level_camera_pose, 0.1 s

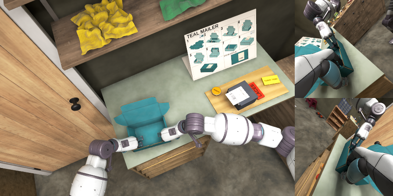R -48 1173 318, -6 97 24, -98 -1 -19, 4, tips 21 52 152, 29 75 154, 6 77 154. L -264 1168 270, -12 97 21, -95 -5 -31, 40, tips 21 -39 153, 30 -100 154, 5 -99 155. Base. Camera 1200, -13 90 42, 99 15 0
R488793329494597524402499481004t500500500i500500500m500500500 L434792317488597521405495469040t500500500i500500500m500500500 B500500500

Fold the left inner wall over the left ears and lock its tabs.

R488797330496597524402500481000t504522490i500486495m500492497 L431793317499597525405507471037t500499500i500501500m500501500
